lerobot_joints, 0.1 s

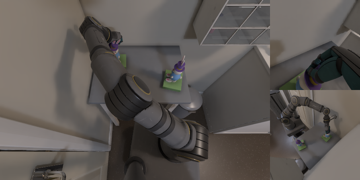R joints -83 47 -54 71 0 60 111, 488 356 160, 30 29 -91, 56 -82 -8, 0, tips 18 37 101, 17 44 104, 4 51 105. Torso joints 524. Base. Camera 0 168 635, 44 7 -90, 15 -99 0
{"j1.pos": -83.0, "j2.pos": 47.2, "j3.pos": -53.5, "j4.pos": 71.2, "j5.pos": -0.3, "j6.pos": 60.4, "j7.pos": 110.5, "grip.pos": 0, "thumb_x.pos": 18.1, "thumb_y.pos": 36.5, "thumb_z.pos": 100.7, "index_x.pos": 17.2, "index_y.pos": 44.0, "index_z.pos": 103.6, "middle_x.pos": 3.6, "middle_y.pos": 51.3, "middle_z.pos": 104.7, "t1.pos": 523.9, "forward.pos": 0.0, "left.pos": 0.0, "turn_left.pos": 0.0}

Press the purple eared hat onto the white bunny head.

{"j1.pos": -82.9, "j2.pos": 47.8, "j3.pos": -53.2, "j4.pos": 71.1, "j5.pos": 0.0, "j6.pos": 60.1, "j7.pos": 110.9, "grip.pos": 0, "thumb_x.pos": 15.2, "thumb_y.pos": 46.0, "thumb_z.pos": 97.1, "index_x.pos": 16.6, "index_y.pos": 34.4, "index_z.pos": 99.9, "middle_x.pos": 3.7, "middle_y.pos": 42.8, "middle_z.pos": 102.1, "t1.pos": 523.5, "forward.pos": 0.0, "left.pos": 0.1, "turn_left.pos": 0.0}
